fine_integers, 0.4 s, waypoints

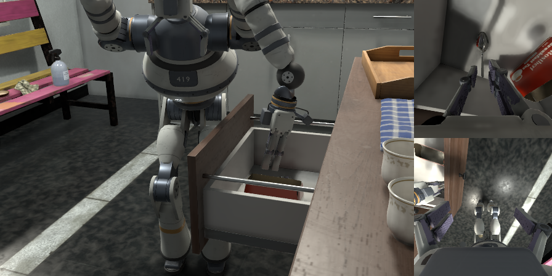R 403 44 347, 0 0 -100, 0 -100 0, 120. L 398 276 65, 5 -21 -98, 98 21 0, 24. Camera 1494 257 562, -92 -12 -37, -12 99 -3
40348,4437,34685,31411,3,23,11995,39775,27559,6530,18622,23122,-1985,2381

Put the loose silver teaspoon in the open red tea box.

40342,4419,34686,31411,2,23,12000,39742,26689,2148,18733,23046,-1989,2380
